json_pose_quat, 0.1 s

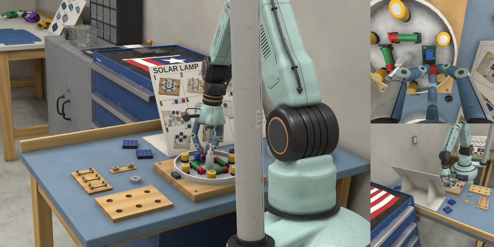R 389 -106 61, 0 8 -100, 81 -59 -4, 7, tips 0 -11 145, 12 9 146, -7 5 145. Base. Camera -664 842 655, 73 -60 -34, -62 -78 4
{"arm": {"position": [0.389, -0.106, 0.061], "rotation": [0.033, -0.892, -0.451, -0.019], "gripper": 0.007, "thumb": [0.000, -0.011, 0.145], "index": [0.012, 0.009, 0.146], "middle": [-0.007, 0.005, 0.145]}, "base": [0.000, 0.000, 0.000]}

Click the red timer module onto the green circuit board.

{"arm": {"position": [0.388, -0.106, 0.063], "rotation": [0.028, -0.891, -0.453, -0.023], "gripper": 0.000, "thumb": [0.001, -0.002, 0.140], "index": [-0.003, -0.001, 0.137], "middle": [0.006, -0.004, 0.136]}}
